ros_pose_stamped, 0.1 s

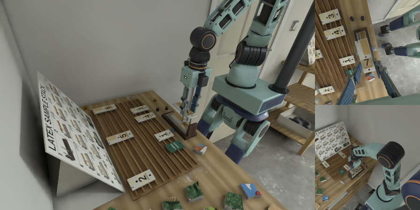R 379 25 124, 0 -1 -100, -100 1 0, 41. Base. Camera 832 460 533, -47 -69 -55, -85 52 7
pose: {position: {x: 0.3786, y: 0.0254, z: 0.1242}, orientation: {x: 0.704, y: -0.710, z: 0.001, w: 0.003}}
gripper: {position: 0.0408}
base: {forward: 0.0000, left: 0.0000, turn_left: 0.000}

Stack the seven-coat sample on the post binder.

pose: {position: {x: 0.3786, y: 0.0254, z: 0.1142}, orientation: {x: 0.704, y: -0.710, z: 0.001, w: 0.002}}
gripper: {position: 0.0320}
base: {forward: -0.0001, left: 0.0002, turn_left: 0.000}
